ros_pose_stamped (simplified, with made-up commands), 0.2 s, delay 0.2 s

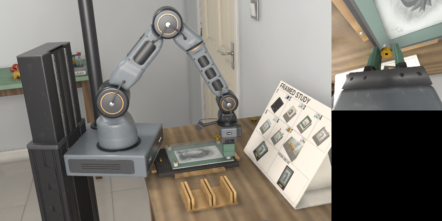R 438 86 52, 0 0 -100, -16 99 0, 32. Base. Camera 526 -1324 711, -20 92 -33, 98 19 -8
pose: {position: {x: 0.4380, y: 0.0856, z: 0.0523}, orientation: {x: 0.082, y: -0.997, z: 0.000, w: 0.000}}
gripper: {position: 0.0320}
base: {forward: 0.0000, left: 0.0000, turn_left: 0.000}

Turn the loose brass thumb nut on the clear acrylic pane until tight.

pose: {position: {x: 0.4380, y: 0.0858, z: 0.0523}, orientation: {x: 0.515, y: -0.857, z: 0.000, w: 0.000}}
